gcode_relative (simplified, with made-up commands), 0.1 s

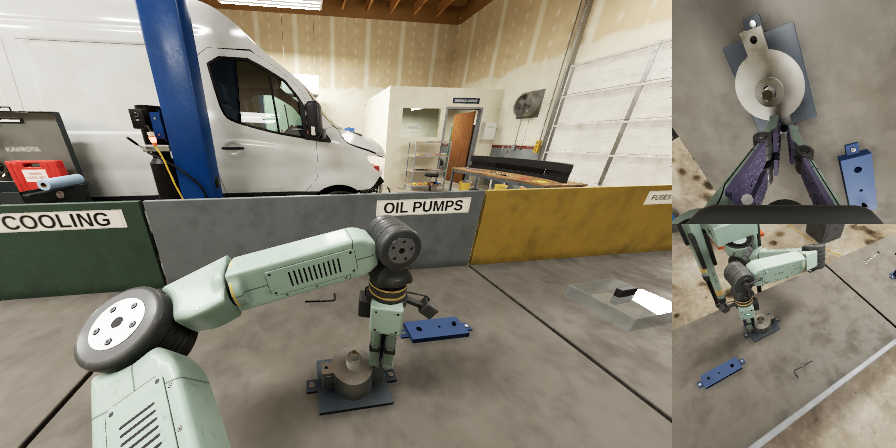R 549 -159 70, 0 0 -100, 94 -35 0, 8. Base. Camera 248 -16 465, 92 -16 -35, -17 -98 0

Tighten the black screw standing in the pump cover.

G91 G1 X-1.0 Y0.2 Z0.0 A0.1 B0.2 C-12.1 S0.0
